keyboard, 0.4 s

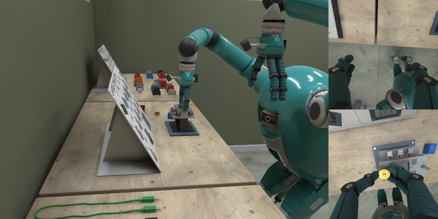R 93 324 1014, 0 100 1, -4 -1 100, 17, tips 0 -17 145, 12 17 147, -12 16 146. L 284 169 715, 0 100 0, -15 0 99, 126, tips 0 75 145, 12 -74 147, -12 -74 147. Base. Camera 443, 1 32 95, 100 -3 0

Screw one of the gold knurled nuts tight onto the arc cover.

R> d1 w1 q28 z4 thumb 0 -6 1 index 0 6 1 middle 0 5 1
